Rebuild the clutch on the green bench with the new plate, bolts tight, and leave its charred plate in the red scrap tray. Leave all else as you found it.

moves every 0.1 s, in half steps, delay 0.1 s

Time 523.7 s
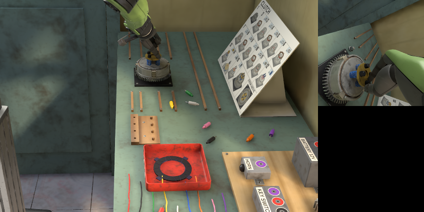C531 R501671630551586509486498599001t515534625i516558625m506543574r490540566e478587542

R504498509506602520500t501507498i501494498
R506498508509608520500m500500497r500500497
R506498505511608519500i501495499m500500497r500500497
R509498503514608517500t502505499i501497499m500500497
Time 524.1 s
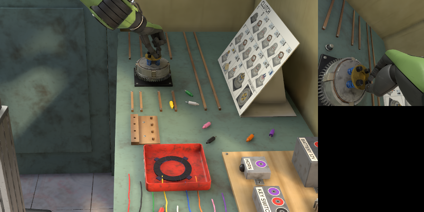C531 R502672630535592482556496583000t513535624i516558625m506544570r490540562e470600548

R508500502517608515500t504505499i500497499m500500497r500501498
R508500497520610511500t504503499m500500499
R507500495523610506500i500498500r500501500
R505500494530608498500m500500502r500500501
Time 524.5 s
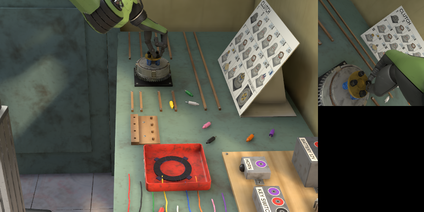C531 R502671631508597478598496520000t513536624i516559625m506544567r490541560e463609562

R504500492532608490500t506504499i501493498m500500501
R500500490535608483500i500494498
R499500491536606478500t503502500i500495499m500500499r500500499
R495500493533598474500i501495499
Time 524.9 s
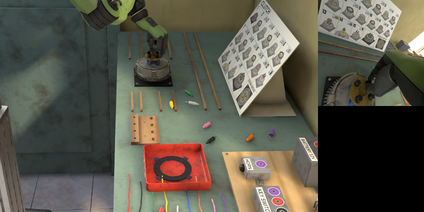C531 R502672630506600498583494445000t516537624i516559626m506544568r490541561e459612573

R495500496526588475500t500503499i501494498
R496502498520568479500t500502499i501496498
R497502499511548485500i500497499m500500501r500500501
R499500498506526491500t499501500
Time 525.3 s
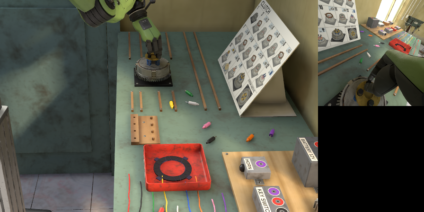C531 R501672630524597508540497408000t516536624i516559625m506544568r490541560e456613581

Rt500505499i501492498
Rt501508498i502490497m500500498r500501499
Rt501507498i501492497m500500497r500501497
Rt501505499i501495498
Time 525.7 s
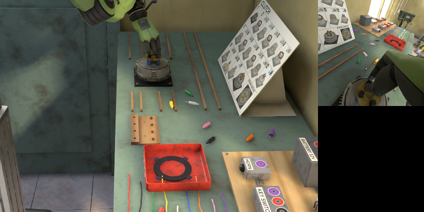C531 R501672630527596507533498405000t516536624i516557625m507544567r490542559e455613583

Rt500503499i500497499r500500499
R500500500498498501500t500501500i500499500m500500501r500500501
R502498499498494501500t500499500i500501500r500500502
R502492499495478506500t500498500i500502500
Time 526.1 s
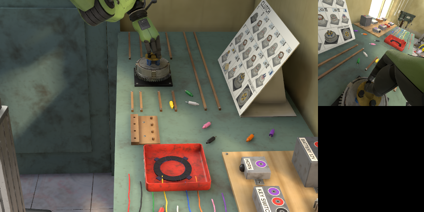C531 R501671630526596507534498406001t516535624i516559626m507544566r490542559e455613583

R504486499487456514500t500497500i500502500
R507482503478428520500
R506482505469408526500i500502500m500500502r500499502
R504488512465396527500m500500505r500498504
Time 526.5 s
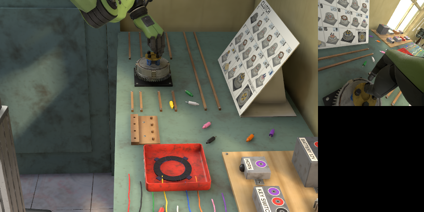C531 R502668630511599501573493432005t516532624i516561625m507544567r490542560e459612576

R501496516466392521500t499499500m500500505r500499505
R500500517469392514500i499501500m500500505r500499504
R498500518470392506500m500500502
R495500518473392499500m500500502
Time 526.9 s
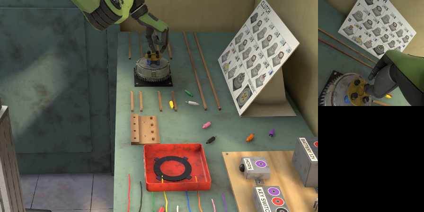C531 R502668633506598483600495504006t515532624i515562625m507544573r490540565e462610567

R493502517474392494500
R490502517475392488500
R490502517477392482500
R491502511481392476500
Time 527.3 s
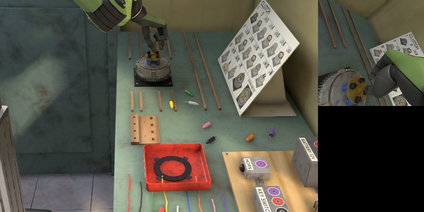C531 R502668636526594477574495567006t515531624i515562625m507544574r490540566e465607559

R489504505485392474500
R490510500491392472500
R494516495497396475500
R497520492504412481500
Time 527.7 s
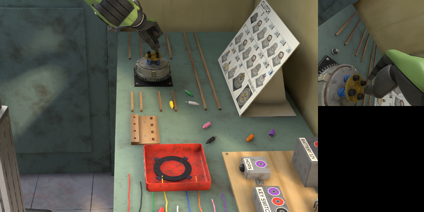C531 R501669638553585501505496600006t515531624i515562625m507544574r490540566e471598548

R500520493505436487500
R499512496505466494500
R499504498
hold
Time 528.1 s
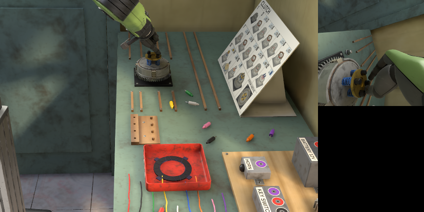C531 R501671638555579525467494594006t515532624i515562625m507544574r490540566e474593543

hold
R502502499t501502499i501497499
R502502499500502500500t502513496i502487496m500500498r500500499
R501500502498512501500t503524491i504476490m500500497r500500497
R501500504496524505500t503525490i504476489m500500497
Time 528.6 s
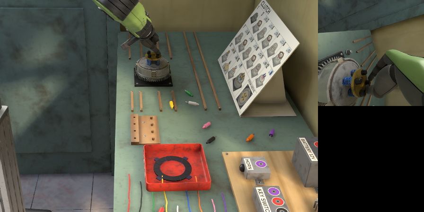C531 R501672637555580524467494594001t515535623i516558624m507544574r490540566e474593543

R500500507495544511500t503520492i504480491m500500497r500500497
R501500509496564515500i503481492m500500497r500500497
R504498509498586521500m500500497
R507498510504600527500m500500497r500500497
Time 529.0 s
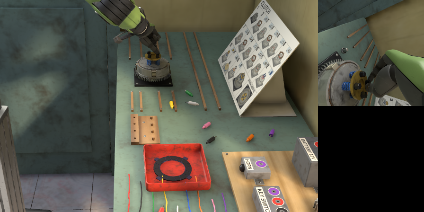C531 R501672638553585502504496600000t515537623i516557624m507544569r490540561e469601548

R510498508511606529500
R511498505517608527500m500500497r500501497
R510498500522608524500t503518493i503483493m500500497
R510498498526608521500t503516494i503485494
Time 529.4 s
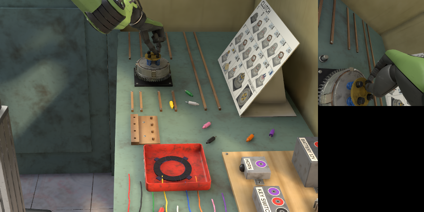C531 R501672638529593480565496576000t515537623i516557624m507544567r490540558e464608558

R509496496529608514500t503515494i503486494m500501498r500501499
R508498494528606509500t502514495
R505498494527608503500t503513495i501487494m500501498r500501499
R503498493523608498500i501488495r500501499
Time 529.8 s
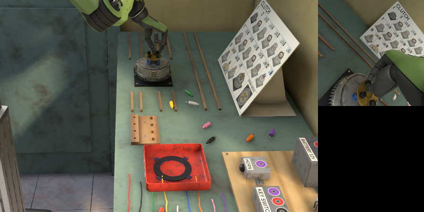C531 R501672638504599487600498509000t514537623i518557624m507545564r490542557e460611570

R501500494521608495500t504514495i501486495
R499500496516606491500t504517493i503484493
R498500497513600486500t504519493i503482493
R496500498510590483500
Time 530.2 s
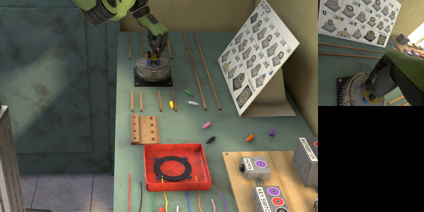C531 R501672638503600502571499430000t515537623i516557624m507545562r490543556e456611588

R496500498509568484500
R496500498505546487500
R499500498504524492500t503515495i503484494
Rt502514495i502486494
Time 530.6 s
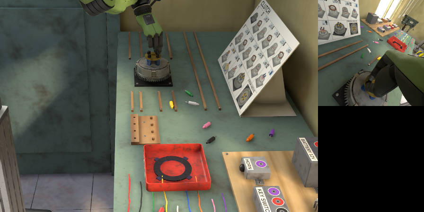C531 R501672638513599504537498407000t515537623i516557624m507545562r490543556e454609595

Rt502513496i502487495
R499502498500500500500t502512496i502489496
Rt502511496
R500500500t501508497i501492497
R502500499500498500500t500503499i500497499
R502498499498494501500t500499500i500501500
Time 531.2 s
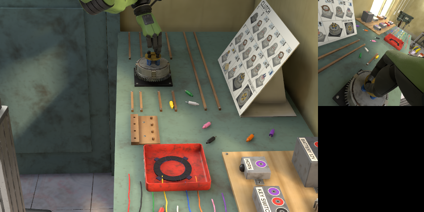C531 R501672638515599504533499406000t515536623i516557625m507545562r490543556e454609596

R502492499496478508500t500498500i500502500
R503486501492456513500
R503482498490426514500
R501484497487404514500t500499500m500500502r500499502
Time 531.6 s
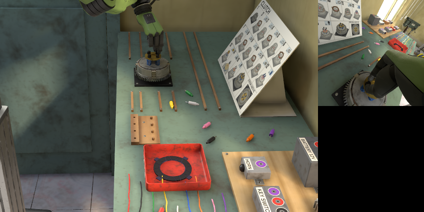C531 R501670638509600503547498412003t515534623i516559625m507545562r490543556e455609592

R495490493484392511500t500498501i499501501m500499507r500499505
R493494493480390506500i499502501m500499505r500499506
R487500492476390504500m499499507r500499506
R483502493473390499500i500501500m499500505r500499505
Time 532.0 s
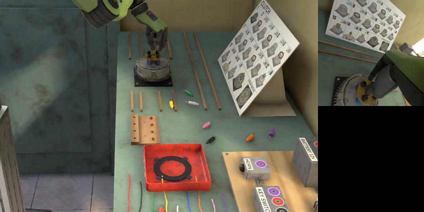C531 R500668636502600493597496476005t514532624i515561626m507544568r490541561e461611570

R482502491472390495500m499500505r500499504
R479500488472392491500
R478502486474392487500m500500502
R478502486479392483500
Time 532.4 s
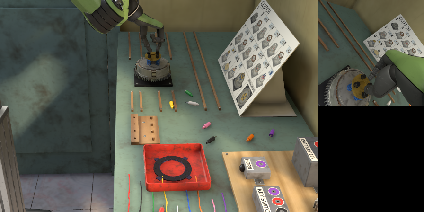C531 R498668633515597481590494544006t514532624i516562626m506544573r490540566e464608558

R480504485485390481500
R483504485487390482500
R487510485491390484500
R491516487494394485500
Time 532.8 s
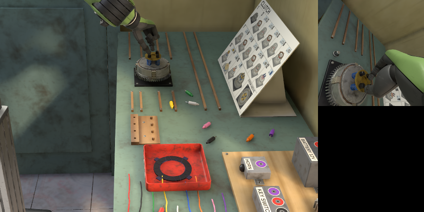C531 R494668631543590494522496597006t515532624i516562626m506544574r490540566e475591542

R496520488498412487500
R499518491502438489500
R499510496503466493500
R499504498
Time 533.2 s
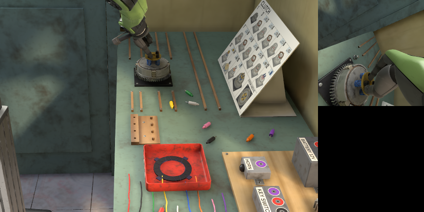C531 R494671629548586518469497595006t515532624i516562626m506544574r490540566e478584540

hold
hold
R501500502t500503500i500497500
R501500502500504500500t501507498i501493498
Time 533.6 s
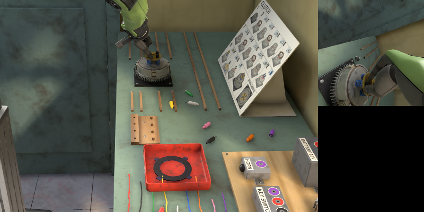C531 R494672629548585521464497593005t515532624i516562626m506544574r490540566e478584540

R501498502499512503500t500502500i500497500
R499498503499522506500t501507498i501493498m500500499r500500499
R500500507498544508500t502511496i502489496m500500497r500500497
R500500507499566513500t501506498i501494498
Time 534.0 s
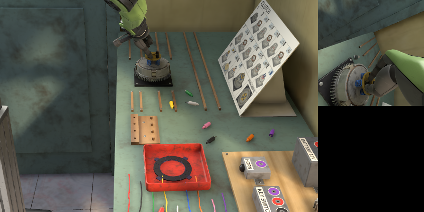C531 R494672630548587512480497598000t515535624i516557625m506544573r490540565e477587540

R500500507503588518500m500500497r500500497
R503500508504602519500t501508498i501494498m500500497r500500497
R506498508508608522500t501510497i501492497m500500497
R506498505512608521500t502511497i501490497m500500497r500500497
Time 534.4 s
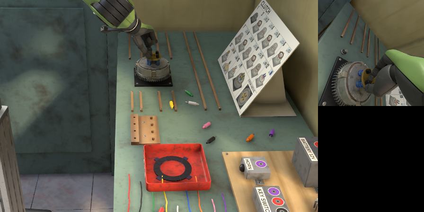C531 R494672630537592489538496592001t514535624i516558625m506544570r490540561e471597543

R507496503516610520500t503513496i502489496m500500497
R507496500520610515500t503514496i502488496m500500497r500501497
R508496497524610513500t503513496m500500497
R505496497526610506500t503511497i502490497m500500497r500501498
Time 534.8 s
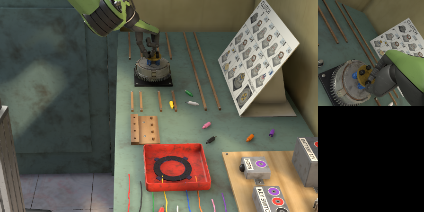C531 R494672630509598483595497530000t514536624i516557625m506544566r490541558e462610557

R504496495527610501500t503510497i501492497r500501499
R501498494528610495500t503508498i501493498m500501498
R499500496529610489500t502505498i500495498r499501499
R498500497529608482500t502501500i500499500m500500501r500501500
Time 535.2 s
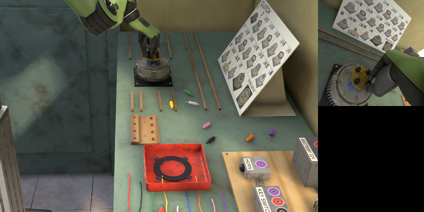C531 R494671630503600498592497462001t513536624i516558625m506545563r490542557e459613566

R496500498527600479500i500499500m500499504r500500503
R496502501525590476500t505502500i500498499m500499505r500499504
R498502501521570478500m500499504r500499504
R502502503516548481500m500500503r500499503
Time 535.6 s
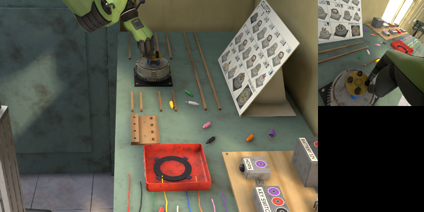C531 R493672629520598509548498412000t507537623i516559625m506544567r490542559e454615576

R505502504509526489500t508498502i500500501m500500502r500499505
Rt511497502m500500502r500499505
Rt513496502m500500502
R509502503502500499500t515495502m500500502
